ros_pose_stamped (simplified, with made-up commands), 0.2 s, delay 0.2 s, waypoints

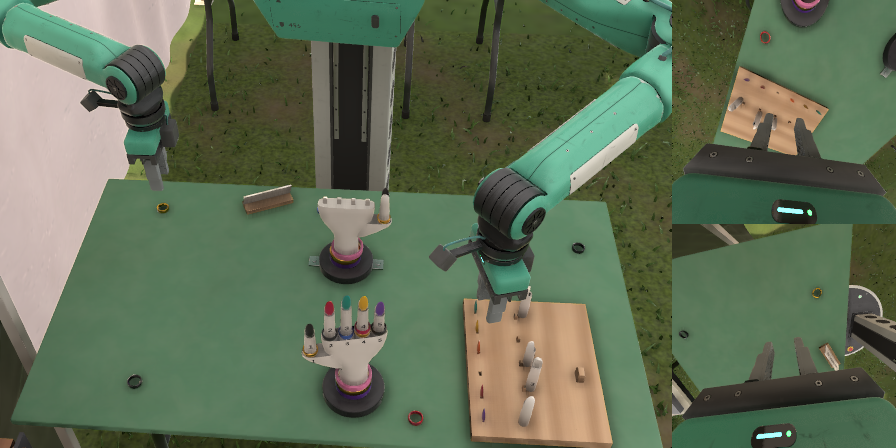R 434 -259 178, -1 1 -100, -100 -8 1, 31. L 630 306 179, -2 0 -100, -93 -36 2, 32. Base. Camera 1388 207 1094, -69 -12 -71, -16 99 -1
right_pose: {position: {x: 0.4341, y: -0.2590, z: 0.1782}, orientation: {x: -0.736, y: 0.677, z: 0.007, w: 0.001}}
right_gripper: {position: 0.0307}
left_pose: {position: {x: 0.6301, y: 0.3057, z: 0.1794}, orientation: {x: 0.823, y: -0.567, z: -0.011, w: 0.005}}
left_gripper: {position: 0.0322}
base: {forward: 0.0000, left: 0.0000, turn_left: 0.000}

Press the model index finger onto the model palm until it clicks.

right_pose: {position: {x: 0.4340, y: -0.2595, z: 0.1786}, orientation: {x: -0.740, y: 0.672, z: 0.006, w: -0.001}}
left_pose: {position: {x: 0.6972, y: 0.3616, z: 0.1492}, orientation: {x: 0.825, y: -0.565, z: -0.009, w: 0.002}}
base: {forward: 0.0004, left: -0.0005, turn_left: -0.001}
